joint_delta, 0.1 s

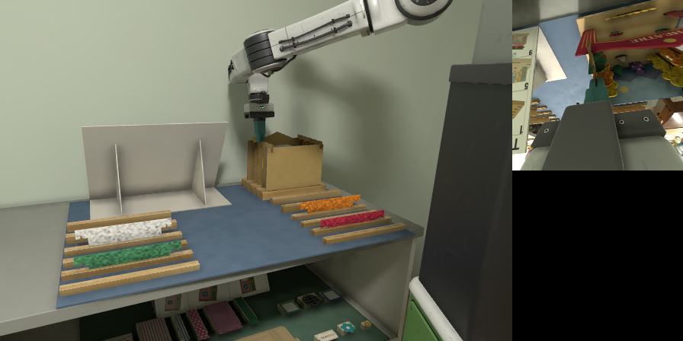R joints -72 72 90 61 -77 -91 -17, 762 335 200, -15 -8 -98, 45 -89 0, 2. Torso joints 593. Base. Camera -505 316 427, 96 2 -26, 3 -100 3

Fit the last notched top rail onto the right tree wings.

R500500500500500500500510
